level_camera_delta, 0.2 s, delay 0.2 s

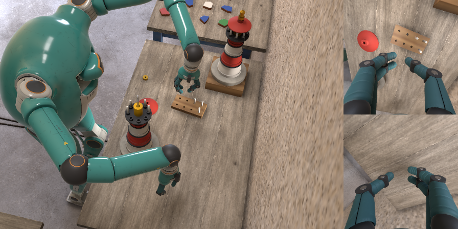R 45 1371 641, 0 100 0, 57 0 82, 30, tips 0 -24 145, 12 23 146, -12 23 147. L 119 1339 1082, -6 100 5, 100 7 -7, 18, tips 0 18 146, 12 -17 147, -12 -17 146. Base. Camera 1504, 4 82 58, 100 -4 0

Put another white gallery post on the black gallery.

R500500500500500500499t500500500i500500500m500500500 L561568484499481499501t500500500i500500500m500501500 B500500500
